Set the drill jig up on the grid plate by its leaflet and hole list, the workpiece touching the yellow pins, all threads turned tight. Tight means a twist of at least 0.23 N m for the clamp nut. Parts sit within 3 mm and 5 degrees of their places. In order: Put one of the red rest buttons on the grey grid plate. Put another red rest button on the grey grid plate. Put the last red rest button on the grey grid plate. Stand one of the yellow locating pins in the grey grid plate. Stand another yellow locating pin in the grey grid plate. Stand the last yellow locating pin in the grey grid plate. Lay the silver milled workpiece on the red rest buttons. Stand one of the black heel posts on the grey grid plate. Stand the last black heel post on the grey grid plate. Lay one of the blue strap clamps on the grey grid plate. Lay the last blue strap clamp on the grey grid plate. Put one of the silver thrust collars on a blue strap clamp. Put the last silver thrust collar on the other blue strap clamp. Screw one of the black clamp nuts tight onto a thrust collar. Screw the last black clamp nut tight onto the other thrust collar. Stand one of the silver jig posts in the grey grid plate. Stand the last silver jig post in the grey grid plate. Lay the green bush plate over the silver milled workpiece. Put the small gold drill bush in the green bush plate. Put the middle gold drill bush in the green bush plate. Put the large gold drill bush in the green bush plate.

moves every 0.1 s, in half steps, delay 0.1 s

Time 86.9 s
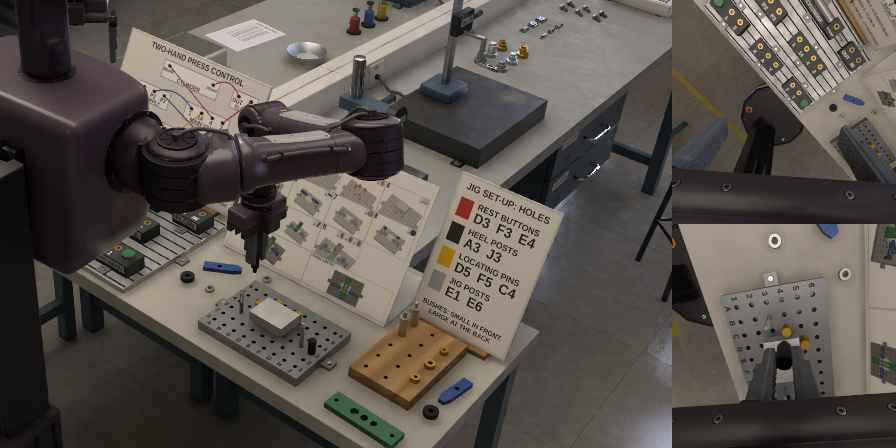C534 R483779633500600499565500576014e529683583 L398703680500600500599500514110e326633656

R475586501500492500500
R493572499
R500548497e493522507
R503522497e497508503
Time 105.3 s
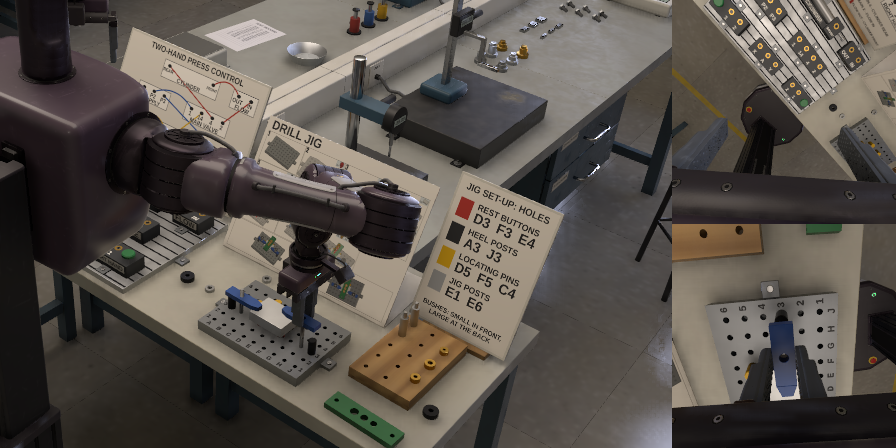C534 R510792607500600499440499420022e534692545 L398703680500600500599500514110e326633656

R499510499
R499516499
R499520499
R499522499
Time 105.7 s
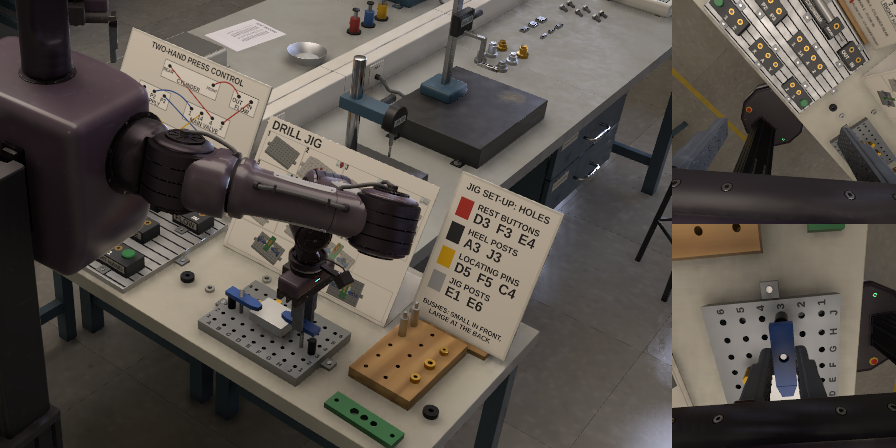C534 R510796607500600499440499420022e533693546 L398703680500600500599500514110e326633656

R500520497
R499510499
R497502497
hold
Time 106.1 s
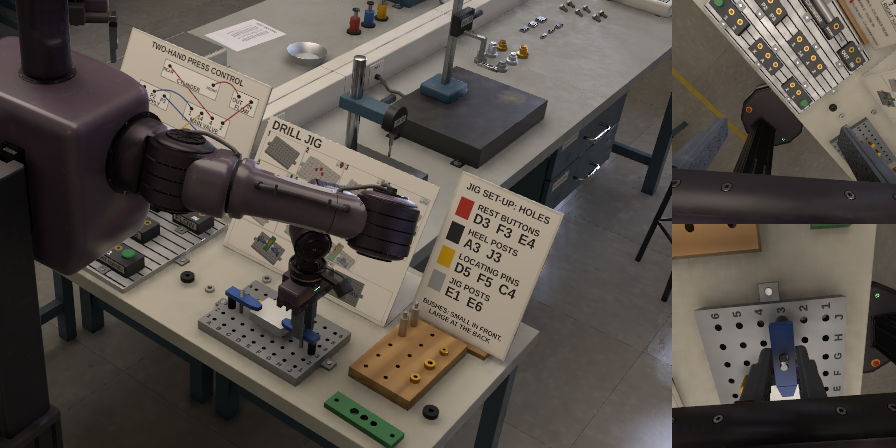C534 R510799607500600499440500420022e533694547 L398703680500600500599500514110e326633656

hold
R497502497500500500510
hold
hold
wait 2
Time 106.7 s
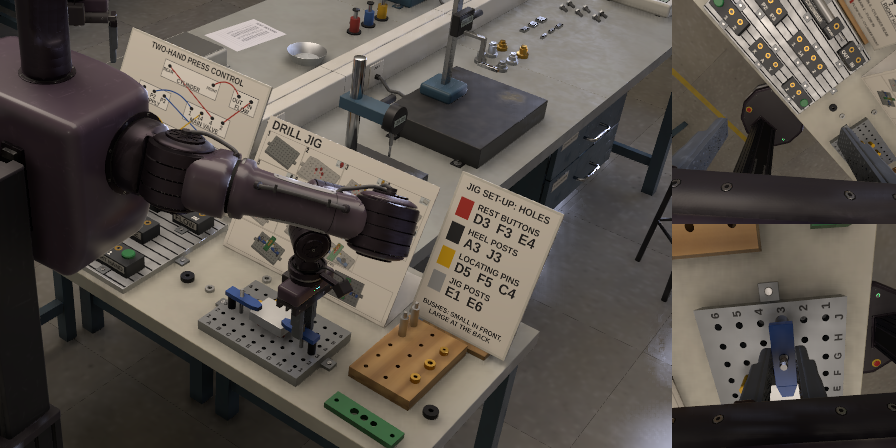C534 R510800607500600500440500420032e533694547 L398703680500600500599500514110e326633656

hold
R500490500
R500478500e503484503
R497460503e503482500
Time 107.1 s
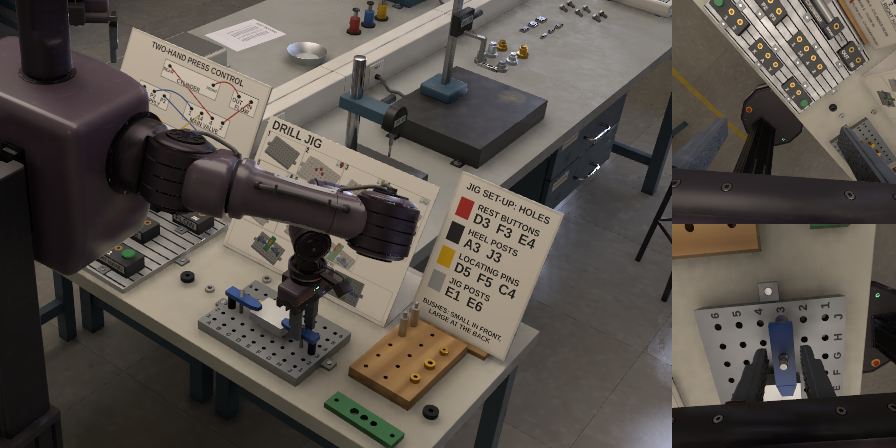C534 R510799607500600500440500420032e533694546 L398703680500600500599500514110e327633656

R492444512e503486500
R484454534500494500503e504492531
R475482567500484500500
R469508592500476500500
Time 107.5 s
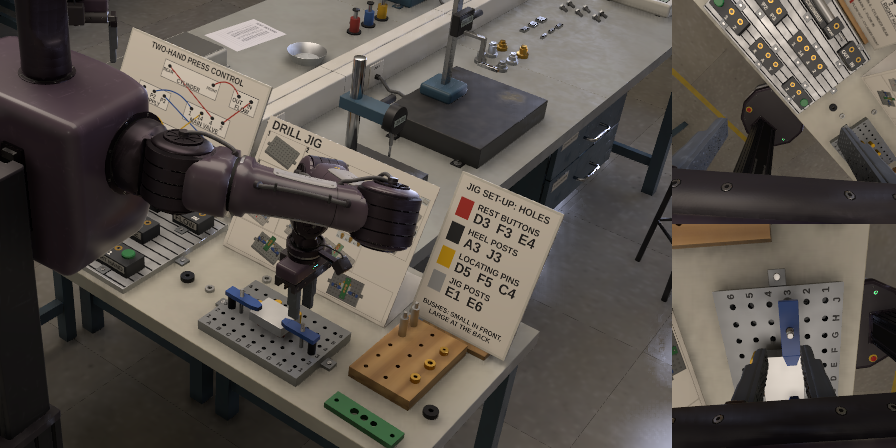C534 R507790615500600500445500417032e534692553 L398703679500600500599500514110e327633656

R466522597500472500500
R465526593500470500500
R465526590500468500500
R465526590500468500500e462514604
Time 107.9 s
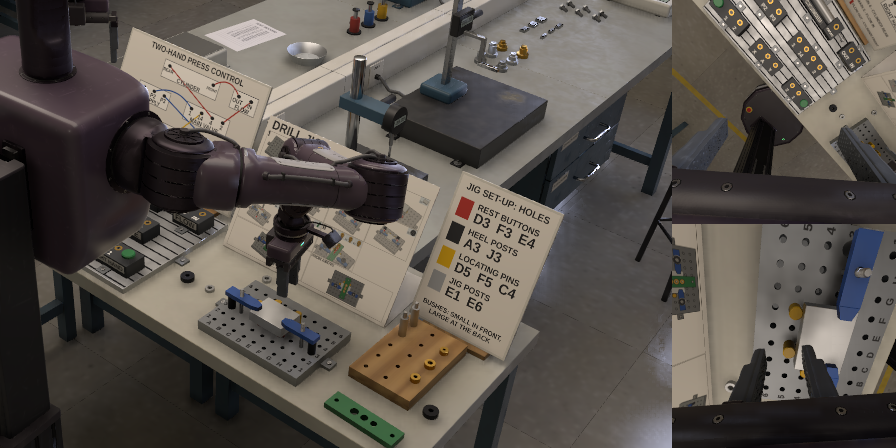C534 R501795634500600499462499407035e532695571 L398704680500600500599500514110e327633656

R466526592501470499500
R467524590501472499500
R469524583501478501500
R477524566501486501500
